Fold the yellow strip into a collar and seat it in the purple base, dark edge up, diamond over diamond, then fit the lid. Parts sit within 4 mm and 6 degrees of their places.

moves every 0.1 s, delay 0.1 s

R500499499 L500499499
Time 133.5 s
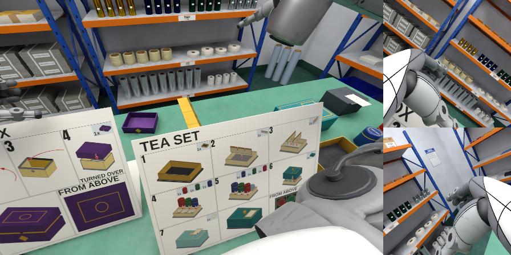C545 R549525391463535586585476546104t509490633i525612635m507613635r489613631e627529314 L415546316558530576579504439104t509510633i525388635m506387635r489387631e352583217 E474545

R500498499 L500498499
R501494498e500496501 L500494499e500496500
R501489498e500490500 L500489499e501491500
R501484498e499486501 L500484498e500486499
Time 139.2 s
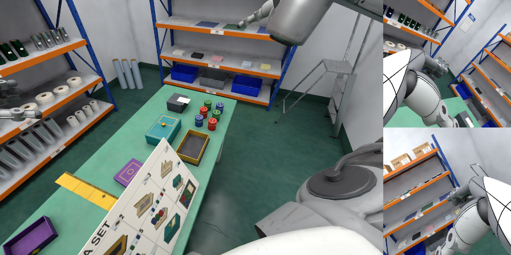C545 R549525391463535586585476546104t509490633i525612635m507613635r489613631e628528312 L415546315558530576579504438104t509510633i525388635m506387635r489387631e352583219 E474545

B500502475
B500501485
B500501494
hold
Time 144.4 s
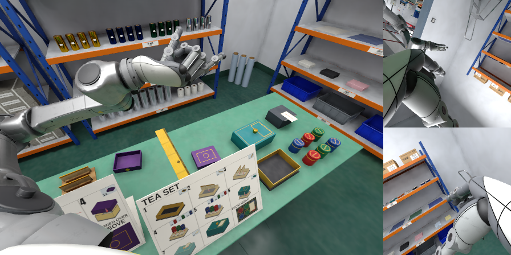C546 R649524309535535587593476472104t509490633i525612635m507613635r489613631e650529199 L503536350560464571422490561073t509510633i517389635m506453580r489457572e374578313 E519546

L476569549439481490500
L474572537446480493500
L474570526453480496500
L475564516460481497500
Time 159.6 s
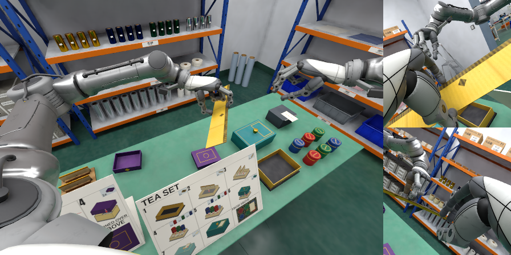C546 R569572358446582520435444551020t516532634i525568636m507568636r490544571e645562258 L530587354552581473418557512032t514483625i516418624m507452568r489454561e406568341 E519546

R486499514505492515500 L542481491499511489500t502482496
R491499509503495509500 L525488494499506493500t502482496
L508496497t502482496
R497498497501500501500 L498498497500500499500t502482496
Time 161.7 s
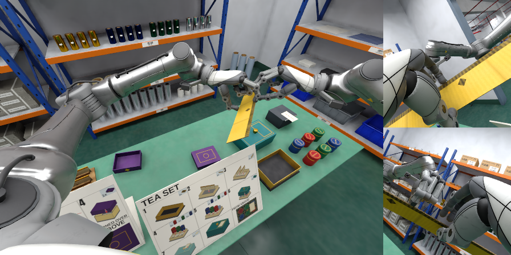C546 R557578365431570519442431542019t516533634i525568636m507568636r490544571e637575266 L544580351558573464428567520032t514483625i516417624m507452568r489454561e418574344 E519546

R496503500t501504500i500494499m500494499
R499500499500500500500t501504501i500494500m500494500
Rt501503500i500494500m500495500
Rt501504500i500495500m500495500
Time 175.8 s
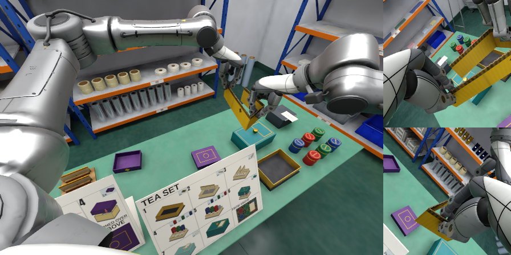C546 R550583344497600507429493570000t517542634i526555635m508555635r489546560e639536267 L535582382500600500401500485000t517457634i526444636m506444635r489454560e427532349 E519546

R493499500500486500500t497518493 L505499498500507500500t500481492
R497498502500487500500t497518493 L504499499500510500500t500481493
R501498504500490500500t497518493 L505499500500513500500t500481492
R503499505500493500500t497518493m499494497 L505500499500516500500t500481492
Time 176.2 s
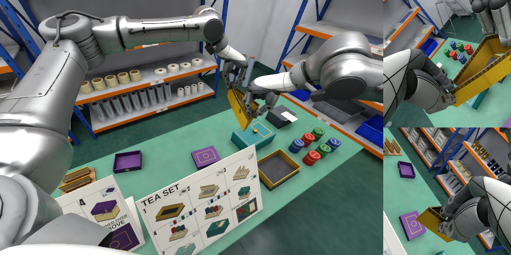C546 R548583345496600506416493554000t517542634i526555635m507554634r489546560e638535270 L538582383500600500400500498000t517457634i526444635m508444635r489454560e432534350 E519546

R504500507500493500500t497519493i497491496 L502500498500517500500t501480492i498508496
R499502509t497519493m499496498 L495502498500517500500t501480492i498508497
R491506510500502500500t497519493e491502513 L486507499500516500500t500480492
R484510512t497519492 L474510501500514500500t500480492
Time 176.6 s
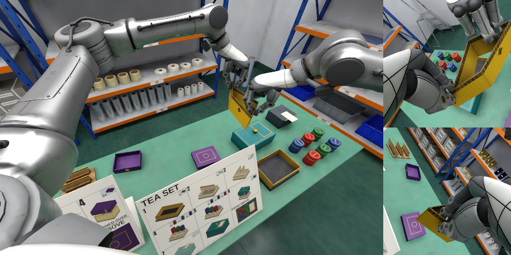C546 R548584348495600506412493546000t517541634i526555635m507554634r489546560e635536273 L538583383500600500403500526000t517457634i526444635m508444635r489454560e436539351 E519546

R477512514t497519493 L465511501500511500500t500480492e485509499
R471514516500498499500t497519493 L458514500500509500500t500480492e477508497
R466516518500495499500t497519493m499494497 L454516500500507500500t500480492e472509495
R463518518501495500500t497519493 L452518500500505501500t500480492
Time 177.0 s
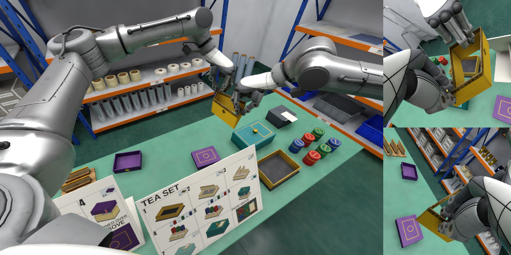C546 R540589354495600505412493547000t517542634i526555635m507554634r489546560e629539281 L525588384501600500408500540000t517457634i526444636m508444635r489454560e428541350 E519546

R460520517501495501500t497519493 L452520500499505501500t500480493
R460523515501495500500t497519493 L454523499499505501500t500480492
R459525514501495500500t497519493e464517528 L456525500500504501500t500480492i498508497
R459526513501495501500t497519492e464518524 L457527500500504501500t500480492m498509496
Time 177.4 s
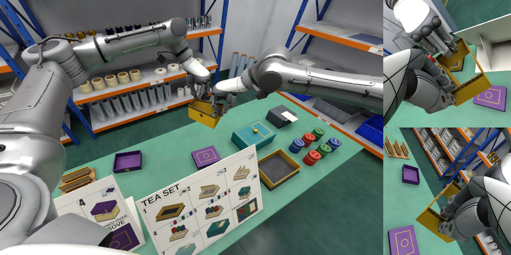C546 R523598362495600505408494539000t517542634i526555635m506554634r489546560e616546294 L504597384501600500412500547000t517457634i526444636m508444635r489454560e414546346 E519546

R460528511501496501500t497519492e463520522 L458528500500504500500t500480492
R463532510501496500500t497519492 L461532501500503500500t500480492
R467534509501497500500t497519493 L466535501500502501500t500480492
R474536506t497519493 L474537501t500480492e495514497
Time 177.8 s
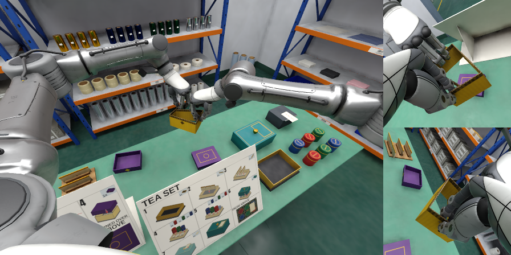C546 R504613369495600504405494532000t517542634i526555635m506555635r489546560e597556306 L484613385501600500415501552000t517457634i526444636m506444636r489454560e402554340 E519546

R482539503t497519493 L482538501500501501500t500480492
R490538501t497519493 L489537500t500480492
R494536499t497519493 L494536499t500480492
R497526499t497519493 L497526499t500480492
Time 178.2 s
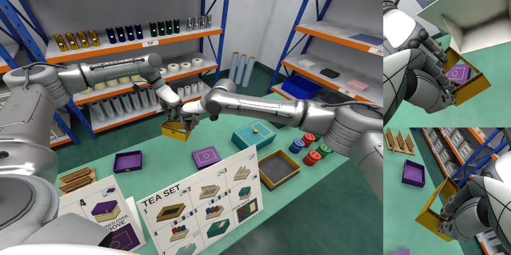C546 R497628371495600504405494531000t517542634i526555635m506555635r489546560e591565307 L477628386500600499416501554000t517457634i526444636m506444636r489454560e401559339 E519546

R500511499501500500500t497519493 L499511499t500480492
Rt496519493 Lt500480492
Rt496519493 Lt500480492
Rt496519493 Lt500480492
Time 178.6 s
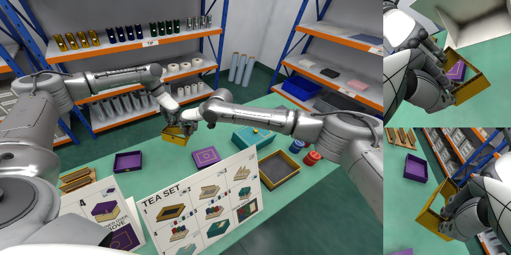C546 R496636371495600505405493531000t517542634i526555635m506555635r489546560e589569306 L476635386500600500416500554000t517457634i526444636m506444636r489454560e401563339 E519546

R500499498t496519492 Lt500480492
Rt496519492 Lt500480492
Rt496519492 L501498499t500480492
Rt496518493 L502498499t500480492
Rt496518493 Lt500480492
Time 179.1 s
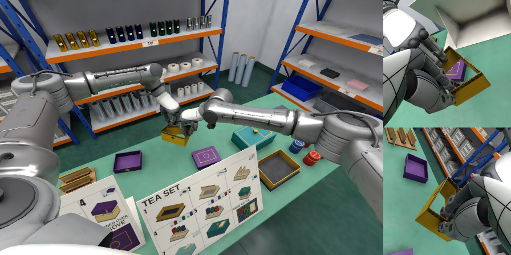C546 R496636371495600505405493531000t517542634i526555635m506555635r489546560e589570306 L476635386500600500416500553000t517457634i526444636m506444636r489454560e401563339 E519546

Rt496519493 Lt499480492
Rt496519493 Lt499480492
Rt496519492i497491496 Lt499480492
Rt496519492 Lt499480492 B501498507
Rt496519492m500494497 Lt499480492 B503495520
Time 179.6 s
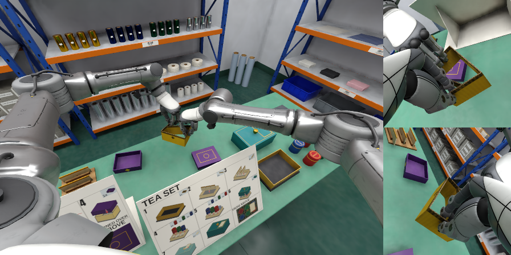C546 R496636371495600505405493531000t517542634i526555635m506555635r489546560e589570307 L476635386500600500416500554000t517457634i526444636m506444636r489454560e401563339 E519546

Rt496519493 Lt499480492 B505491534
Rt496519493 Lt499480492 B507488546
Rt496519492 Lt499480492 B509486556
Rt496519492 Lt499480492 B511484564
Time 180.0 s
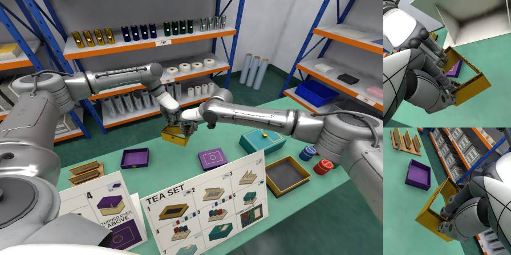C546 R496636371495600505405493531000t517542634i525555635m507555635r489546560e589570307 L476635386500600500416500554000t517457634i526444636m506444636r489454560e401563339 E519546

Rt496519492 Lt499480492 B512483569
Rt496519492 Lt499480492 B512482573
Rt496519492 Lt499480492 B512482573
Rt496519492 Lt499480492 B511483568
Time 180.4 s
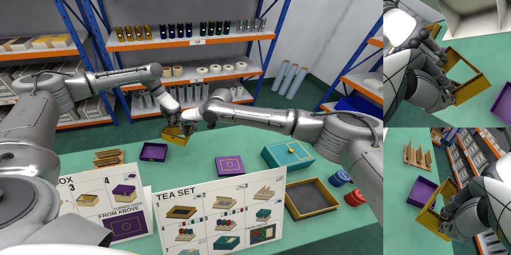C546 R496636371495600505405493531000t517542634i525555635m507555635r489546560e587570309 L476635386500600500416500554000t517457634i526444636m506444636r489454560e399563337 E519546

Rt496519492 Lt499480492 B510484562
Rt496519493 Lt499480492 B508487553
Rt496519493 Lt498480492 B507490542
Rt496519493 Lt498480492 B505493529
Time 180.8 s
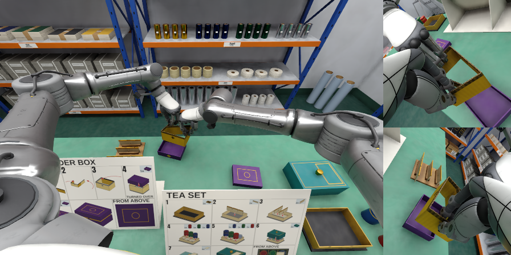C546 R495636371495600505405493531000t517542634i525555635m507555635r489546560e588569308 L476635386500600500416500554000t517457634i526444636m506444636r489454560e400563338 E519546

Rt496519492 Lt498480492 B502496515
Rt496519492 Lt498480492
Rt495519492 Lt498480492
Rt495519493 Lt498480492
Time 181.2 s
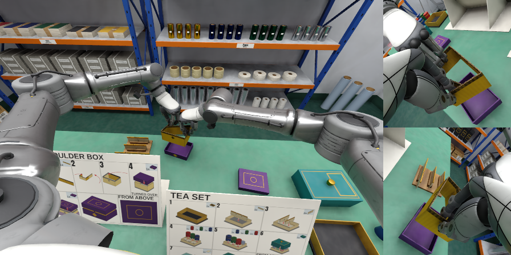C546 R496636371495600505405493531000t517542634i525555635m507555635r489546560e589569306 L476635386500600500416500554000t517457634i526444636m506444636r489454560e401563339 E519546

Rt495519493 Lt498480492
Rt495519493 Lt498480492
Rt495519492 Lt498480492
Rt495519492 Lt498480492
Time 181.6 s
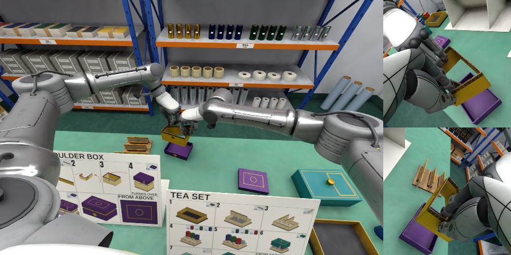C546 R496636371495600505405493531000t517542634i525555635m507555635r489546560e589570306 L476635386500600500416500554000t517457634i526444636m506444636r489454560e401563339 E519546

Rt495519492 Lt498480492
Rt495519493 Lt498480492
Rt495519493 Lt498480492
R501505498504498501500t495519493 L500502497504499501500t498480492
R501515498511496502500t495519492 L501508496511498503500t497480492
R502528497512496502500t495519492 L501520495512498502500t497480492i498508497
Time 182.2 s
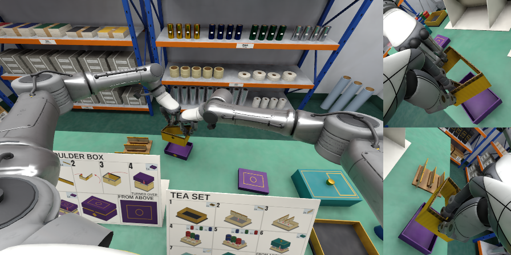C546 R496638371494599509405491529000t517542634i525555635m507555635r489546560e591573305 L476636386499600504415497553000t517457634i526444636m506444636r489454560e399562338 E519546

R502540497508497502500t495519492 L502533495508498501500t497480492
R501534498t495519493 L501531497504499500500t497480492
R500516499t495519493 L501515499502500500500t497481492
R501502499501500500500t495519493 L500502499t497480492
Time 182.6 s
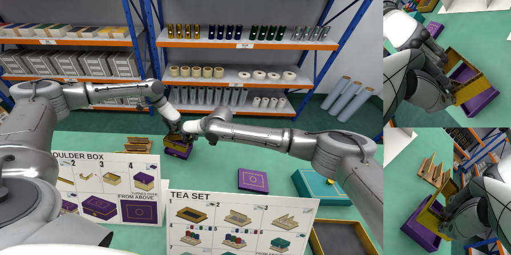C546 R496651371491598518404487524000t517542634i525555635m507555635r489546560e590582302 L476648386497599514414490550000t517457634i526444636m506444636r489454560e398567336 E519546

R501498497t495519492 Lt497480492
Rt495519492 Lt497480492
Rt495519492 Lt497480492
Rt495519492 Lt497480492
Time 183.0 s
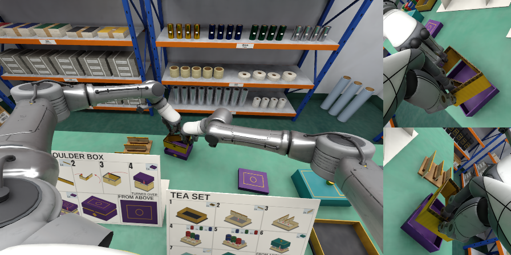C546 R496651371491598519404486524000t517542634i525555635m507555635r489546560e590583302 L476648386497599514414490550000t517457634i526444636m506444636r489454560e398567337 E519546

R500499499t495518493 Lt497480492
Rt495518493i498491497 Lt497480492
Rt495519493 Lt497480492
Rt495519492 Lt497480492
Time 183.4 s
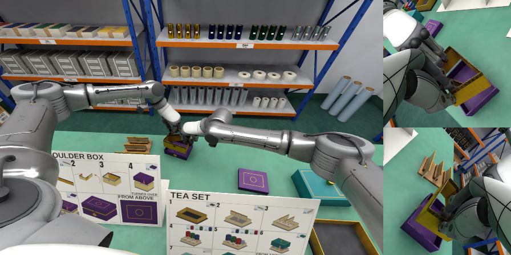C546 R496652371491598519404486524000t517542634i526555635m507555635r489546560e590583302 L476648386497599514414490550000t517457634i526444636m506444636r489454560e398567336 E519546

Rt495519492 L500499499t497480492
Rt495519492 Lt497480492
Rt495519492 Lt497480492
Rt495519492 L501499498t497480492
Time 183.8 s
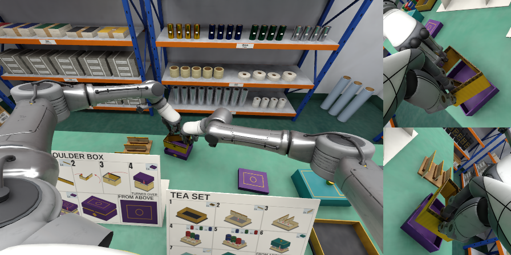C546 R496652371491598519404486524000t517542634i526555636m507555635r489546560e590583302 L476648386497599514414490550000t517457634i526444636m506444636r489454560e398567336 E519546

R500501498t495519492 L501501498500501500500t497480492
R500503499t495519492m499495497 L501503499500502500500t496480492
R500504499t495519492 L501504499t496480492
R499505499499500500500t495519493 L501505499499501501500t496480492
R499507499t495518493i497491496 L501507499t496480492
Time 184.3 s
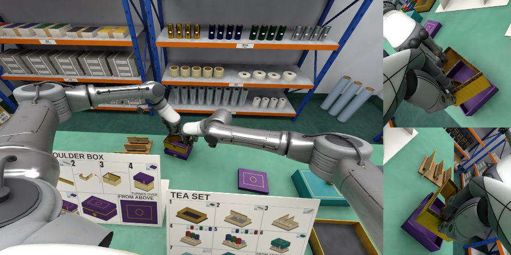C546 R496653372491598519404486524000t517542634i526555636m507555634r489546560e589583302 L476650386497599514415490552000t517457634i526444636m506444636r489454560e399569337 E519546

R500507499t495518493 L500508499t496480492
R500505498t495519493m499494498 L500506499t496480492
R501503497t495519493 L501502498t496480492e504500502
R502501495t495519493 L502500495t496480492
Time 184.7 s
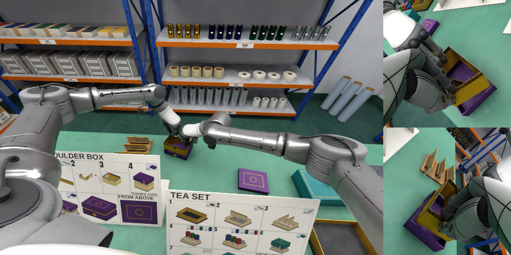C546 R495656372491598518404487524000t517542634i526555635m507555635r489546560e588585302 L476653386497599513415490552000t517457634i526444636m506444636r489454560e400570337 E519546

R503500494t495519492 L503500494t496480492
R502500494t495519492m500494497 L502500495t496480492
R501501496t495519492 L501501497t496480492
R501503498t494518492 L501503498t496480492
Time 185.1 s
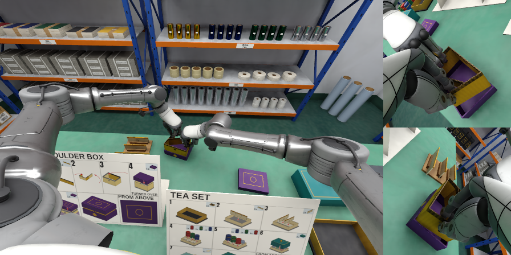C546 R496657370491598518404487524000t517542634i526555635m506555635r489546560e589586301 L477654385496599513415490552000t517457634i526444636m506444636r489454560e400570337 E519546

R501504499499500500500t494518492 L501504499499500500500t496480492
R500503499497500500500t494518492e492495505 L500505500497500499500t496480492
R500502500496500499500t494519493e490491507 L500506501496500499500t496481492
R500502501495500498500t494519493m499495498 L499506501496500499500t496481492
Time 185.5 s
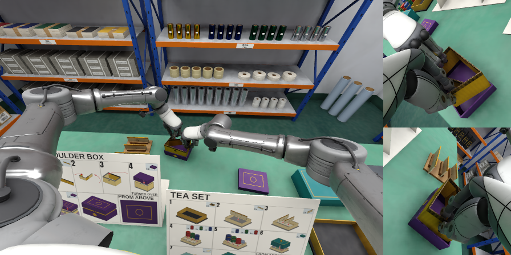C546 R496659370491598515404488525000t517542633i526555635m507555635r489546560e587584303 L476656385497599510415492553000t517457634i526444636m506444636r489454560e402573338 E519546

R499502501495500498500t494519493 L499507501496500498500t496480492
R499504500497500498500t494519492 L499508501496500498500t496480492m500508496
R499505500498500498500t494519492 L500508500497499498500t496480492
R500507500498500498500t494519492m500494497 L500509500498499499500t496480492
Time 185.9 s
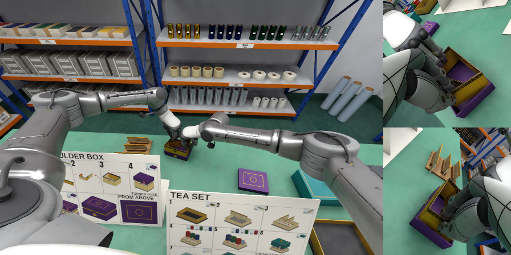C546 R496661371494599509404492525000t517542634i526555635m506555635r489546560e583584304 L476660386500600504415498553000t517457634i526444636m506444635r489454560e405576338 E519546

R499507499498500499500t494519493 L500509500499500499500t495480492
R500504498t494518493 L500505499t495480492
Rt494519492m499495497 L500501498500500500500t495480492
Rt494519493 Lt495480492
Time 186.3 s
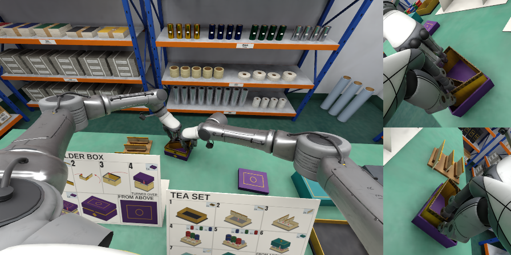C546 R495664371495600507403494525000t517542634i526555635m507555635r489546560e580585304 L476663386502600502415501553000t517457634i526444636m507444636r489454560e406578338 E519546

Rt494519493 Lt495480492m499507496
Rt494518493 Lt495480492
Rt494518493 Lt496481492
Rt494518492 L500500499t498491497i499504498m500504498
Rt494518492 L500500500t500501500i500499500m501500500
Rt494518493 L499500500
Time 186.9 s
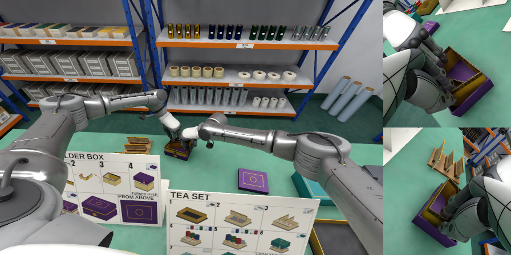C546 R496664371495600507403494525000t517542633i526555635m507556635r489546560e580585304 L476663386502600502415501553000t517458634i526443636m507443635r489454560e406579338 E519546

Rt495517494 L498500500t500501500m500499500
Rt497508497i499496498m500497499 L498499500i500499500
Rt500500499i500501500m500500501 L498499501t500501500i500498500m499498500
Rt500499500m500501500 L497499501t499505500i500494500m500494500r500500501
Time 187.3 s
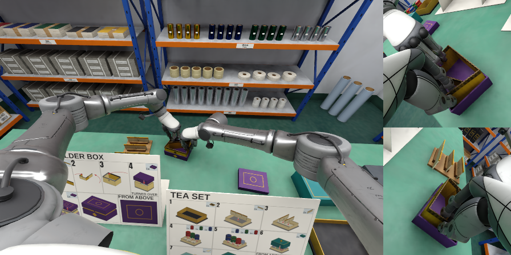C546 R496664371495600507403494525000t517541634i526556635m507556635r489546560e580585304 L475664387502600502415500553001t517459634i526442636m507442635r489454560e406579338 E519546

Ri500501500 L496499501t499508500i501489500m500492500r500502505
Ri500501500m500501499 L497490500t499506500i499493500m500494500r500503507
Rt500499500i500502500m500502500 L500476499t500502500i499497500r500503507e498486504
Rt499495500i500506500m500507500r500499501 L502463498500502500500i499501500r500501506
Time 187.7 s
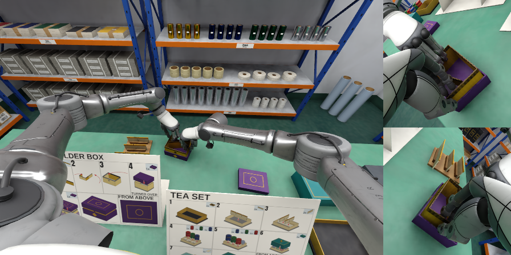C546 R496664371495600507403494525001t517540634i526557635m507557635r489546560e581585304 L474661387502600502415501553016t516466634i526433636m507435635r489456566e406578338 E519546

Rt499493500i500508500m500507500r500498505 L504455496500505500500t500498500r500500504
R500491499t499495500r500499506 L503464495500505500500
R500479499r501499506 L502483497
R502466499t500500501r501499506 Lr500500501
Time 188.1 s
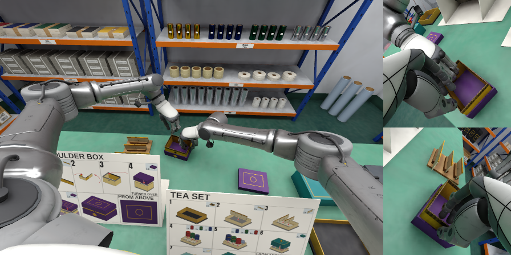C546 R495660371495600507403494525015t516534634i526565635m507564635r489545566e582583305 L474645387502600502418500557014t516464634i526434636m507435635r489457571e402569339 E519546

R506455498500500502500t500501501m500501501r500499505e516475504
R515452496500500504500t500502500e526475499 L507495493502504500500t500503500i500497500m500496500
R527455495501501506500r500500502e535481493 L516488484506509499500t499507500i500493500m500493500
R535459494501501506500e539485488 L524485476510513499500t498510500i500490500m500490500
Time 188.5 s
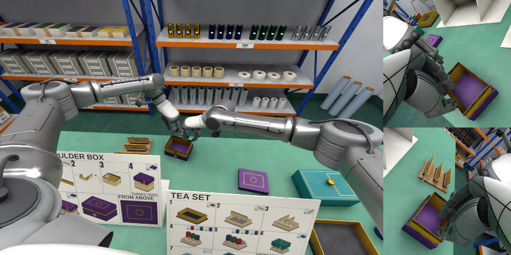C546 R502641370490599508404488526014t516535634i526565635m507565636r489544571e595572303 L478644384503600506422499563019t516467634i526432636m507432635r489457571e402567338 E519546

R539462493500501506500e538487485 L528488472511514498500t498511500i500489500m500489500
R540463493500501506500e536487484 L529492471511514498500t498511500i500489500m500489500
R540464494500501506500 L530495471511513498500t498511500i500489500m500489500
R540464495500501506500 L530496471507514498500t498511500i500489500m500489500
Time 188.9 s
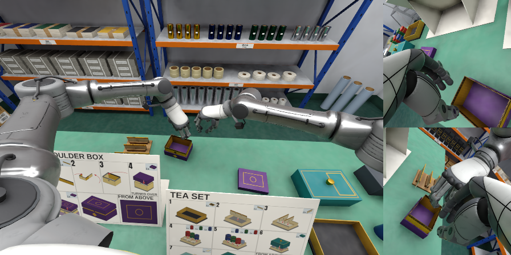C546 R516626369483598510406481527013t516536634i526565635m507565636r489544571e607567299 L488640374507598520435489575043t514479635i526419636m507420635r489457571e400566339 E519546

R540464494500500506500 L529496473501514500500t498511500i500489500m500489500e520502510
R540464494500500506500 L528497476496514503500t498511500i500489500m500489500
R540464494500501506500 L528498477493515505500t498511499i500489500m500489500
R540464494500501506500 L528499477492515506500t498511499i500489500m500489500
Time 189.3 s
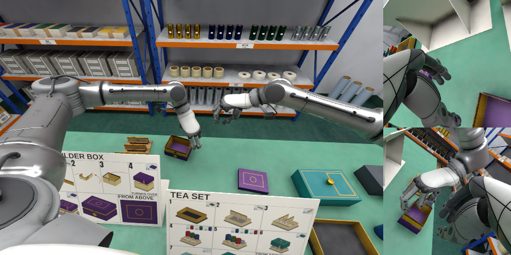C546 R533611367474596511408472528013t516536634i526565635m507565636r489544571e622563289 L501639363510598518453488587070t512492635i526405636m507406636r489457571e408566342 E519546

R540464494500501506500e521491480 L528500477492514507500t498511499i500489499m500489499
R540464494500501506500 L528501477491514507500t498511500i500489500m500489500
R540463494500500506500 L528501477491514506500t499510499i500491499m500490500
R539464494500500506500 L520500483494510504500
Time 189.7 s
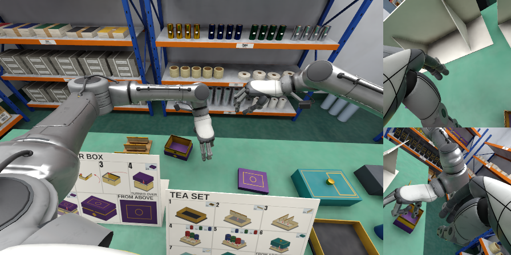C546 R549595365466593513411464529013t516536634i526565635m507565636r489544571e632558279 L513640353503600504474497597099t509506634i526391635m507392635r489457571e426569348 E519546

R539464494500501506500 L509499492
R528473495500501504500
R511487498e501496499 L498499499500500500500
Re498498503
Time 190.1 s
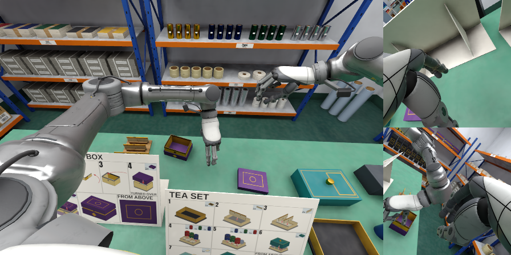C546 R563582363460591514414458530013t516536634i526565635m507565636r489544571e638556271 L516640350500600500481500598104t509510633i526388635m507387635r489457571e434571349 E519546

L498500500
hold
hold
hold
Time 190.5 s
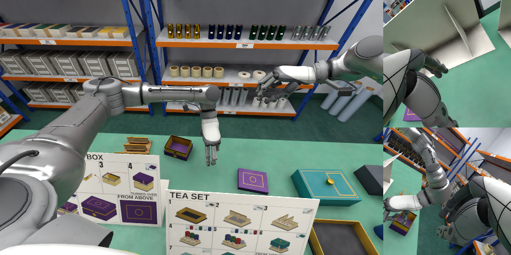C546 R563582363460591514414458530013t516536634i526565635m507565636r489544571e638556271 L516640350500600500481500598104t509510633i526388635m507387635r489457571e434571349 E519546

hold
L498499499
hold
hold
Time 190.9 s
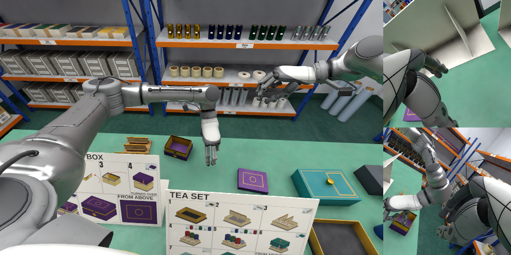C546 R563582363460591514414458530013t516536634i526565635m507565636r489544571e638556271 L516640350500600500481500598104t509510633i526388635m507387635r489457571e434571349 E519546

hold
B500500495
B501500483
B501499467
B502498453
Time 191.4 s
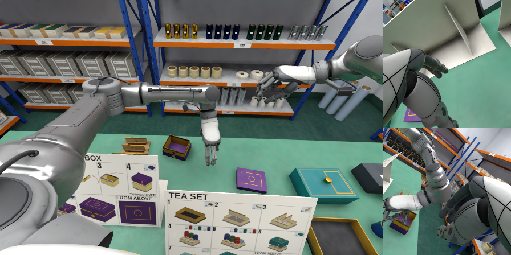C546 R563582363460591514414458530013t516536634i526565635m507565636r489544571e638556271 L516640350500600500481500598104t509510633i526388635m507387635r489457571e435571349 E519546

B502498442
L502499498 B503498435
B503498432
B503498435
